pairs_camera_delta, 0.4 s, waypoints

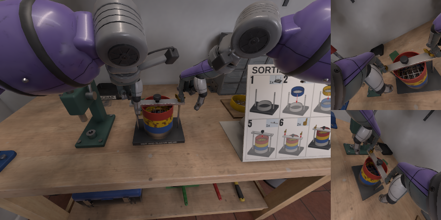R 74 -25 393, 0 79 61, -64 -47 61, 26, tips 15 19 124, 16 76 126, 7 43 74, -10 40 66. L -90 -14 380, 0 79 61, 39 56 -73, 26, tips 15 -19 124, 15 -77 126, 6 -43 74, -10 -40 66. Base. Head -4 38. Camera 385, 0 -79 -61

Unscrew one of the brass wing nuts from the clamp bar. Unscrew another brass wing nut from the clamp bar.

R: position x=-7 y=-19 z=+24 rotation rx=+0.0 ry=-0.3 rz=-0.2 grip=-1 thumb thumb_x=+0 thumb_y=+1 thumb_z=+0 index index_x=+0 index_y=-2 index_z=-1 middle middle_x=+0 middle_y=+0 middle_z=-1 ring ring_x=+0 ring_y=+0 ring_z=+0 | L: position x=+7 y=-19 z=+24 rotation rx=+0.0 ry=-2.6 rz=-2.0 grip=-1 thumb thumb_x=+0 thumb_y=+0 thumb_z=+0 index index_x=+1 index_y=+2 index_z=-1 middle middle_x=+0 middle_y=+0 middle_z=-1 ring ring_x=+0 ring_y=+0 ring_z=-1 | base forward=+0 left=+0 turn_left=+0.0
